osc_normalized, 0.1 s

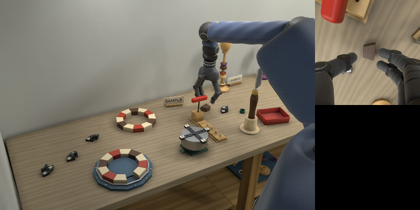R 771 -789 893, -1 0 -100, 100 -5 -1, 44, tips 0 -34 176, 15 32 178, -15 32 178. Base. Camera -27 530 1717, 57 -66 -49, -76 -65 0

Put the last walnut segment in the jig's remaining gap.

[-0.002, 0.000, -0.013, 0.000, 0.000, 0.000, 0.42, 0.000, 0.000, 0.000, 0.000, 0.000, 0.000, 0.000, 0.000, 0.000, 0.000, 0.000, 0.000]
